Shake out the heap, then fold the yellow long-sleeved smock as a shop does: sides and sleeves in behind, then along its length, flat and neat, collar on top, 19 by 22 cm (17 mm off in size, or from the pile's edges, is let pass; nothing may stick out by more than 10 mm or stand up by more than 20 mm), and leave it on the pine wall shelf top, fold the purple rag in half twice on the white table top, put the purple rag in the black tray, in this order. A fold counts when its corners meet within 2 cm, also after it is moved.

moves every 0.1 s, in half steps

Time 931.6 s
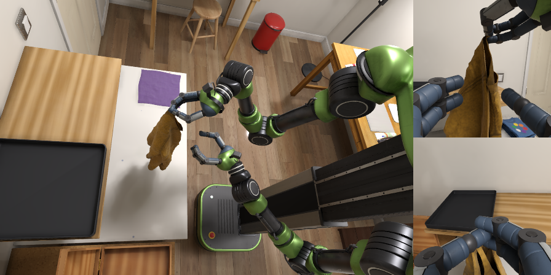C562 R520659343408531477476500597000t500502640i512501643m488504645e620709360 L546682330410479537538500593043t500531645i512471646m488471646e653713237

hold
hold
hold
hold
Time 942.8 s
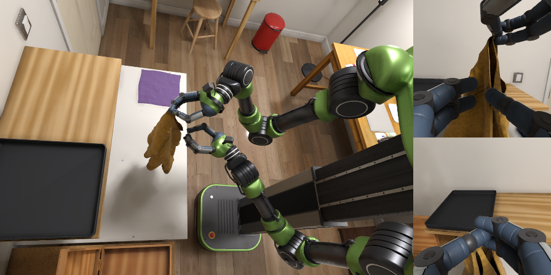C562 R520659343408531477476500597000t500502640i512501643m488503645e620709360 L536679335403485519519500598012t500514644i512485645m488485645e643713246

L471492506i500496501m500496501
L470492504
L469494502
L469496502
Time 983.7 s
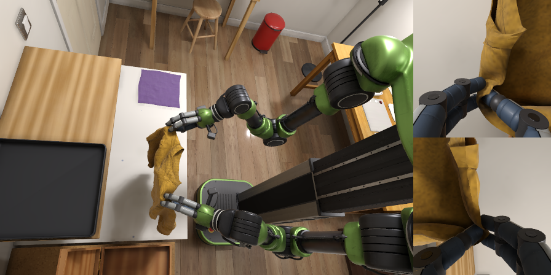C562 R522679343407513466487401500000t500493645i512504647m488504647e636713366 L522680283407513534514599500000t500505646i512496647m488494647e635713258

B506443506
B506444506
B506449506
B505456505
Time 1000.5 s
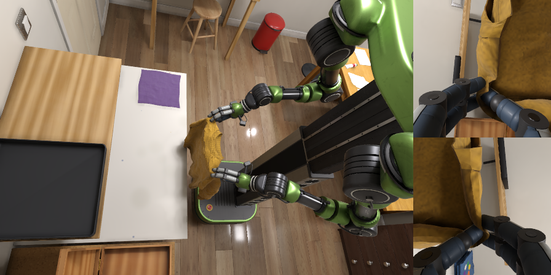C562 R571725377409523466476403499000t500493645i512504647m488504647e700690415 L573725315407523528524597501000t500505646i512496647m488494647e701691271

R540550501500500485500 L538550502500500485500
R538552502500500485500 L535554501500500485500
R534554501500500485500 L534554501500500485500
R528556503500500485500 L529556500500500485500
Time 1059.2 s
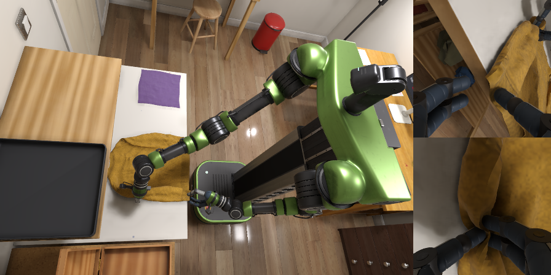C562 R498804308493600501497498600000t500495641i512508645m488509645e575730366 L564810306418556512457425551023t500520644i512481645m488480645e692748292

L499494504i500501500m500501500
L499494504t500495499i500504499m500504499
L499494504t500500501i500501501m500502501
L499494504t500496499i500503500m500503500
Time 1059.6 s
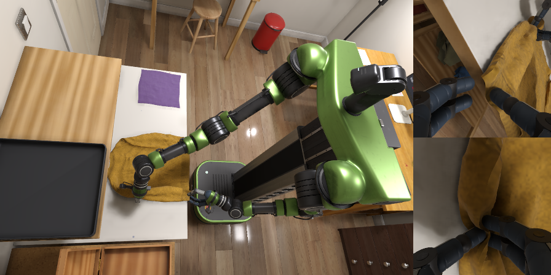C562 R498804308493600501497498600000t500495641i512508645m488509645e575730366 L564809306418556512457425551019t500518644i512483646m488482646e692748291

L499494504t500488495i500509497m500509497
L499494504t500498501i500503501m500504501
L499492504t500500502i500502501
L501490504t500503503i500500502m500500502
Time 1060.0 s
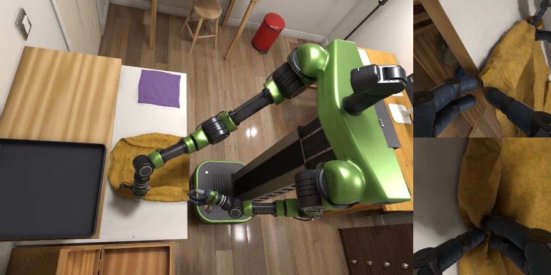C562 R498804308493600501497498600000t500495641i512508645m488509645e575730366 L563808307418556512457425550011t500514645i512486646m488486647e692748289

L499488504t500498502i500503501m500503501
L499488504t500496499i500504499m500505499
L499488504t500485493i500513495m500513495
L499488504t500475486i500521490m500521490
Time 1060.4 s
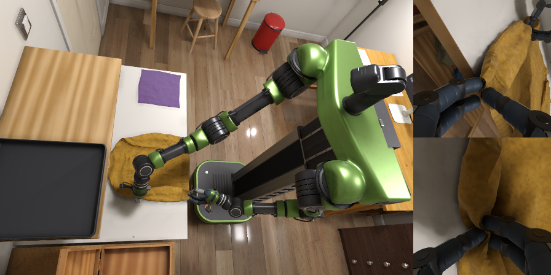C562 R498804308493600501497498600000t500495641i512508645m488509645e575730366 L563806307418556512457425551000t500506642i512494644m488494644e693747288

L499488504t500476485i500520490m500521489
L497488505t500480488m500517491
hold
L499494502
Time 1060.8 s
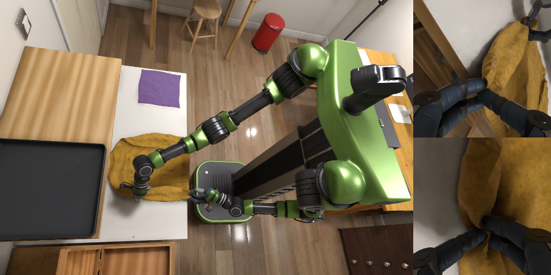C562 R498804308493600501497498600000t500495641i512508645m488509645e575730366 L563804308418556512457425551000t500504641i512495644m488496644e693747287

hold
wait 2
L501498502
hold
R502500501 L501496502498500501500
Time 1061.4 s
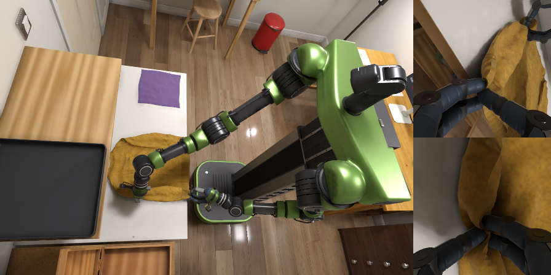C562 R498804308493600501497498600000t500495641i512508645m488509645e575730366 L562804308418556512457425551000t500504641i512495644m488496644e693747287

R502496501 L501496502494502502500
R502490501 L501492504488506503500
R503484503499498502500 L502488506484510502500
R503478503i500481491 L502482508478514504500
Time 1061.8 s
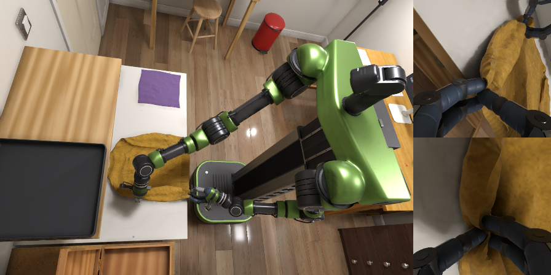C562 R498802308493600501496499600000t500496641i512508645m488509645e576731366 L562803308418555511460428557000t500504641i512495644m488496644e693747287

R504474505499500502500 L503480510477516506500
R502472508499500502500 L503478512475518507500
R502474508499500502500 L503480512475518507500
R500476508499500502500 L501482512473518507500
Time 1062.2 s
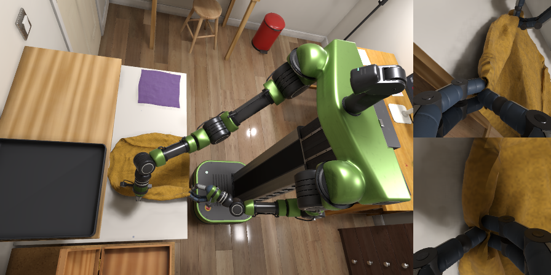C562 R498798309491600500496499600000t500495641i512508645m488509645e578734368 L562799310417554512468436570000t500504641i512495644m488496644e694747289

R502478508497500503500 L501484512472518506500
R501478510495500504500 L501486512472518506500
R503480510495500504500 L501486512472518506500
R503482512492500502500 L502488514472516506500
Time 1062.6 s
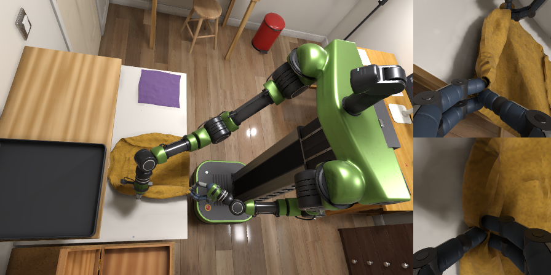C562 R498795310489599498496502600000t500495641i512507645m488509645e579736370 L562797312416553512478447582000t500504641i512495644m488496644e694747290

R501484512492500502500 L502488514472516506500
R502484514490500503500 L502488516472516506500
R502486514490500503500 L500488516472518506500
R500486516490500503500 L501488518472518506500
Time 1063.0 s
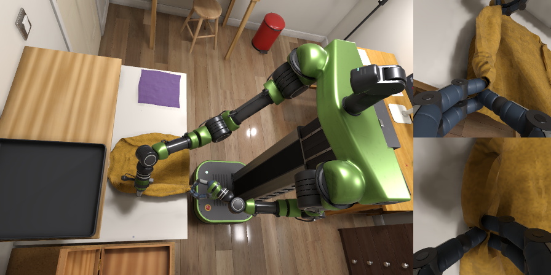C562 R498793312488599493496507600000t500495641i512507645m488509645e581739372 L562795314415552511488460591000t500504641i512495644m488496644e694747288

R500484516492500502500 L501490518472518506500
R501488518492500502500 L503492518472516506500
R501488518490500503500 L501492518472516506500
R501488520490500503500 L503492518472518506500
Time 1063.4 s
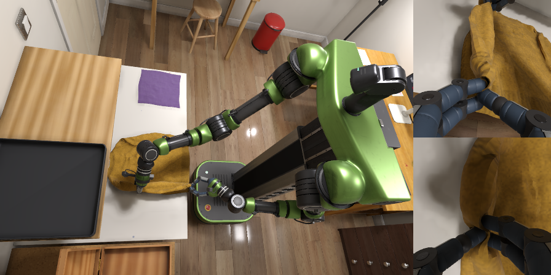C562 R498791315487598488496512599000t500495641i512507645m488509645e583741375 L562794317415551511498475597000t500504641i512495644m488496644e693747286

R502490522490500503500 L501492518474518505500
R501492520492500502500 L501494518476516504500
R501494518492502502500 L502496516478514504500
R500496515 L502498514483510505500
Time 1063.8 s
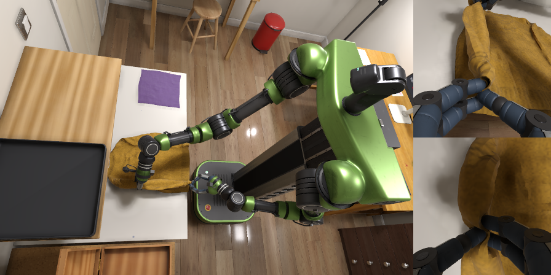C562 R498790318485598483497516599000t500495641i512507645m488509645e584743378 L562793320415551512507489599000t500504641i512495644m488496644e692748283

R503498510496500501500 L503498510488508503500
R502498506 L502498506492504502500
hold
hold
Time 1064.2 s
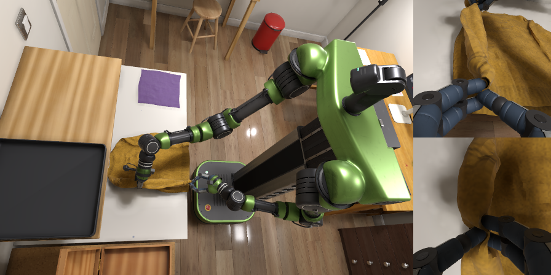C562 R498790318485597482496517598000t500495641i512507645m488509645e585744379 L562793320414550512510493599000t500504641i512495644m488496644e691748281

hold
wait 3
R502498501498500501500 L503500503498502501500
R502498506 L502500506496502501500
R503498510494500502500 L502500508490506503500
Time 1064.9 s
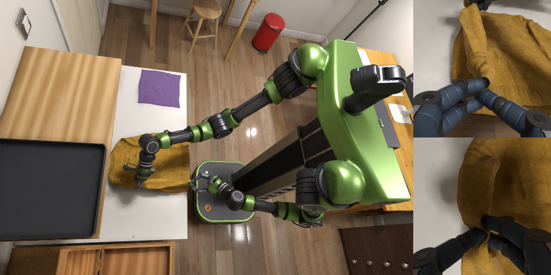C562 R498790319485597482496518598000t500495641i512507645m488509645e585744379 L562793321414550512510494599000t500504641i512495644m488496644e691748281

R501498512490502501500 L501500510485508504500
R502500516488502501500 L502500514479512506500
R501502518486502502500 L500500516474514505500
R501502520486500502500 L501500518472516506500
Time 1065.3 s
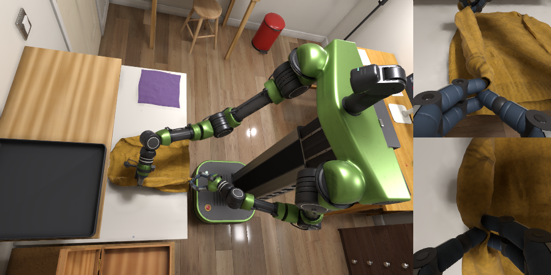C562 R498790321484596475497525597000t500495641i512507645m488509645e587746382 L562793323414549512517507598000t500503641i512495644m488496644e690748278

R500502521486500502500 L501500518471516506500
R500504521486500502500 L503502518471516506500
R501506520484502502500 L503504518471516506500
R501504518484502502500 L502504516472516506500
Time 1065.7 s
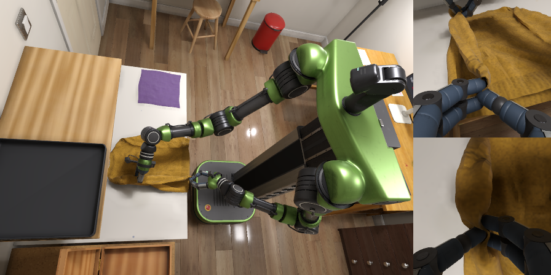C562 R498791324483593467497533594000t500495641i512507645m488509645e588748385 L562794326413548512525523594000t500503641i512495644m488496644e687749275

R501504520484502502500 L500502516472516506500
R501506520486500502500 L500502516473516507500
R501508520486500502500 L500502516471516508500
R501506518486500502500 L502504516471514506500
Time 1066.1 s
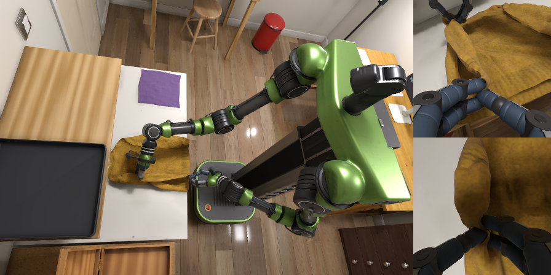C562 R497792327482590460497540591000t500495641i512507645m488509645e590749388 L562795328412546512532539586000t500503641i512495644m488496644e684751272

R503506518484500502500 L502504516471514506500
R501508518484502502500 L502504516472514506500
R501508518484502502500 L500504516472516506500
R501510518482502501500 L500504515471516506500
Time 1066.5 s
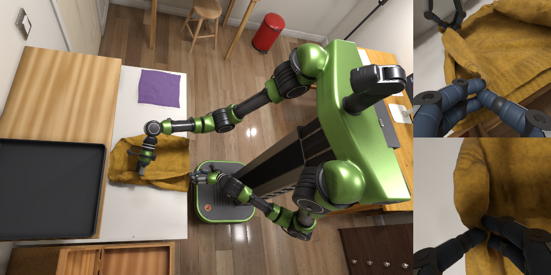C562 R497793329481586452497548587000t500495641i512507645m488509645e592751390 L562795331412545512538553576000t500503641i512495644m488496644e680752269

R501510518482502501500 L500506515471514508500
R501512518482500501500 L502508514471514508500
R502512516482500501500 L502508514471514508500
R503514518482502501500 L502510514471514506500
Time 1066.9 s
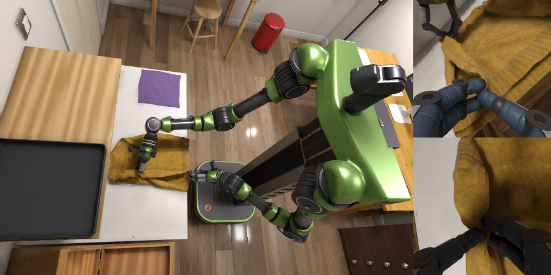C562 R497795332480580443497557582000t500495641i512507645m488509645e592751393 L562797333411543512541567562000t500503641i512495644m488496644e676753267

R502516516482502501500 L500512515471514506500
R501516518482502501500 L500512515471514506500
R500516516482502501500 L500510515473514507500
R502516516482502503500 L501510512475514507500
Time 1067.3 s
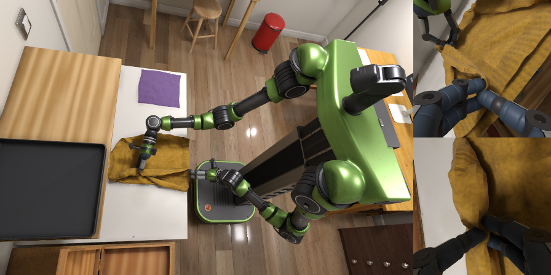C562 R497798335479574435498566575000t500495641i512507645m488509645e593751395 L561799335410542512542577547000t500503641i512495644m488496644e671755266

R502514514484502502500 L503510510477512506500
R501512512488500501500 L502508508481508505500
R502508506492500500500 L502504506487506504500
L501502504
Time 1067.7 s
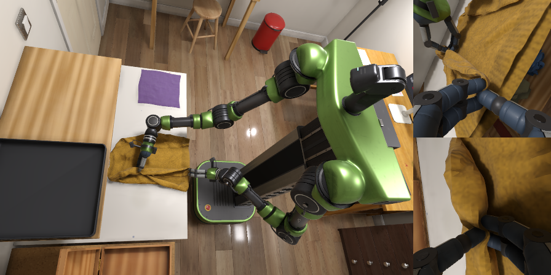C562 R497800336479569431498571571000t500495641i512507645m488509645e592751396 L561800337410541512542583537000t500503641i512495644m488496644e668755265

R502500501
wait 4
L502500499
hold
hold
L501504498
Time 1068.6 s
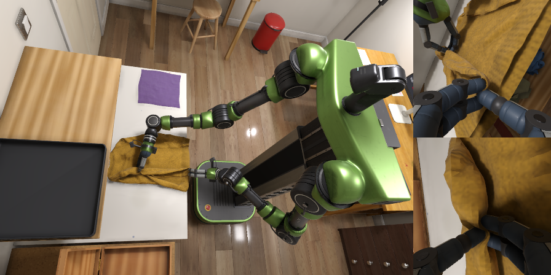C562 R497800336479569430498571571000t500495641i512507645m488509645e592751396 L561800337410541513542583536000t500503641i512495644m488496644e668755266

L501508496
L500512494
L500514494
Lt500490494i500509495m500509495
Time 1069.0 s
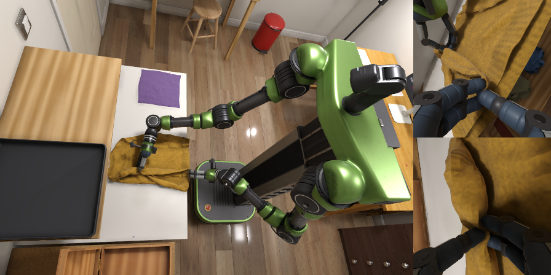C562 R497800336479569430498571571000t500495641i512507645m488509645e592751396 L561803336410541512543583536000t500503641i512495644m488495644e669755266

L502504499t500506501i500495500m500495500
Lt500517505i500485503m500485503
Lt500520506i500483503m500483503
Lt500516504
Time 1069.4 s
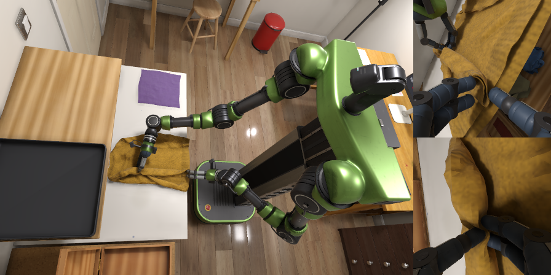C562 R497800336479569430498571571000t500495641i512507645m488509645e592751396 L561803336410541513543583536020t500519645i512482646m488482646e669755266

Lt500506501i500494501m500494501
Li500499500
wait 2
L504498501
hold
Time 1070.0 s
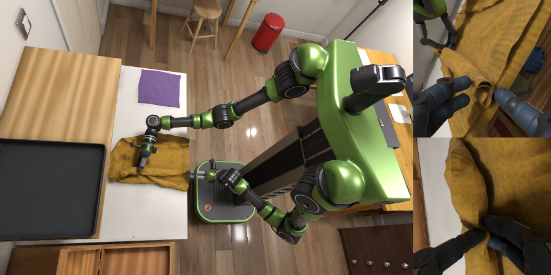C562 R497800336479569430498571571000t500495641i512507645m488509645e592751396 L561803336410541513543583536027t500523646i512479647m488479647e669755266

L506498500
hold
hold
hold
L512498499
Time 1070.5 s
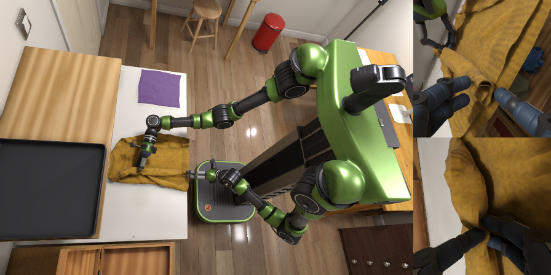C562 R497800336479569430498571571000t500495641i512507645m488509645e592751396 L562803336410541513543583536027t500523646i512479647m488479647e669755265

L524494497t500504500i500496500m500496500
L540488495t500505500i500494500m500494500
L552482492502498499500t500505500
L542478488506490492500
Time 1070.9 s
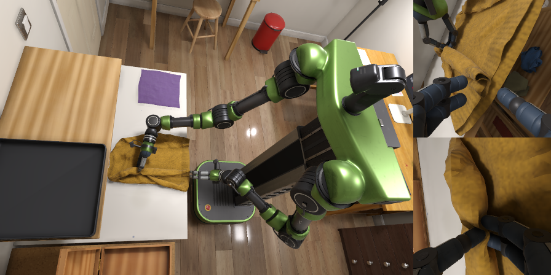C562 R497800336479569430498571571000t500495641i512507645m488509645e592751396 L567801335410541512543583537036t500527646i512474647m488474647e670753260

L523474487510482485500
L506472486514476477500
L500472484516474475500
L498470484516474475500
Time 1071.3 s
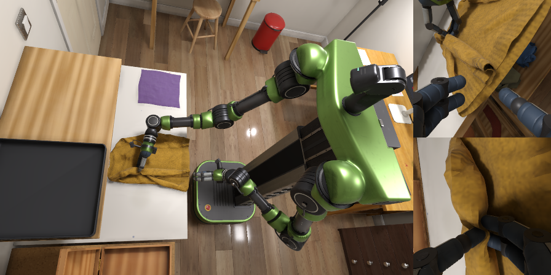C562 R497800336479569430498571571000t500495641i512507645m488509645e592751396 L570797332413550505546575547038t500528646i512473647m488473647e671753260

L495470483516472475500
L495472483516472475500
L495476481515472473500
L493476481516472475500
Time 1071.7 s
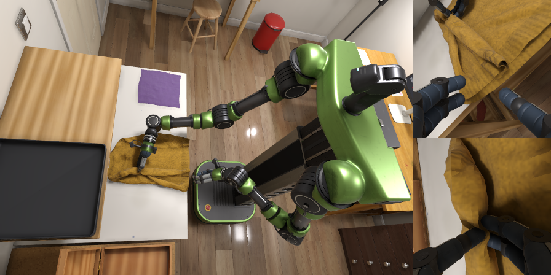C562 R497800336479569430498571571000t500495641i512507645m488509645e592751396 L569793329422562497548563561038t500528646i512473647m488473647e672754266

L493478481516472475500
L491480482516472475500
L491484482518472474500
L491486482518472474500
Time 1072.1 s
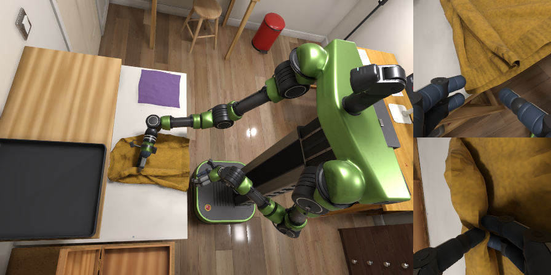C562 R497800336479569430498571571000t500495641i512507645m488509645e592751396 L568790326433573492545549574038t500528646i512473647m488473647e670757273

L491490482516472475500
L489494482516472475500
L487496483515472473500
L484498481515472473500
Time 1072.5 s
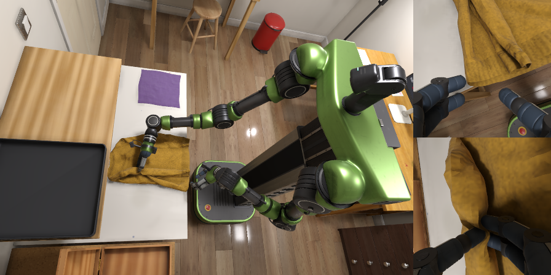C562 R497800336479569430498571571000t500495641i512507645m488509645e592751396 L566789323446583490539535585038t500528646i512473647m488473647e666759280

L483500482516472475500
L479502483516472475500
L477502484516474475500
L474504482516474475500
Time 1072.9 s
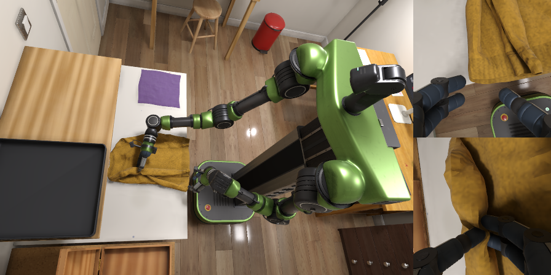C562 R497800336479569430498571571000t500495641i512507645m488509645e592751396 L563790320460591491529522593038t500528646i512473647m488473647e659761285

L472506483516472475500
L470508483516472475500
L470510483516472475500
L469512484518472474500
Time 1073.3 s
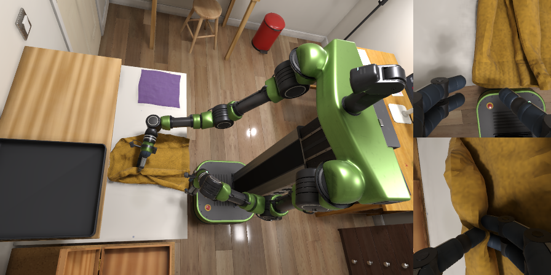C562 R497800336479569430498571571000t500495641i512507645m488509645e592751396 L558791317475597495516510598038t500528646i512473647m488473647e650763289

L467514484516472475500
L469514484516474477500
L472514487513478480500
L478510489510484485500
